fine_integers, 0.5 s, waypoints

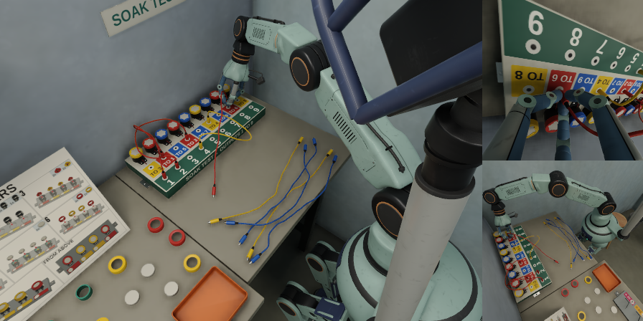R 618 -161 64, 7 37 -93, 24 89 37, 6, tips 0 -9 145, 9 7 146, -10 7 146. Base. Camera -1 489 781, 43 -49 -76, -77 -64 -3
61811,-16093,6377,3982,30371,5969,603,0,-922,14549,882,734,14590,-988,741,14649,0,0,0

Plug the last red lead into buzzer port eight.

61821,-16053,4768,3979,30358,5969,1469,0,790,13516,-1777,-607,12617,1756,-748,12582,5,4,0
